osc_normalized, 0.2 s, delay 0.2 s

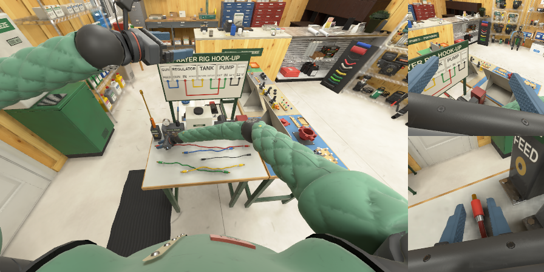R 778 325 21, 9 84 -53, 99 -11 0, 34. L 644 78 705, 67 -73 -13, -74 -65 -18, 110. Base. Head -1 48. Camera 145 5 834, 66 -2 -75, -2 -100 0

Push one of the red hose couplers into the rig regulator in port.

[0.002, -0.004, -0.003, 0.000, 0.000, 0.000, 0.39, -0.002, -0.003, 0.001, 0.000, 0.000, 0.000, -1.00, 0.000, 0.000, 0.000, 0.000, 0.000]
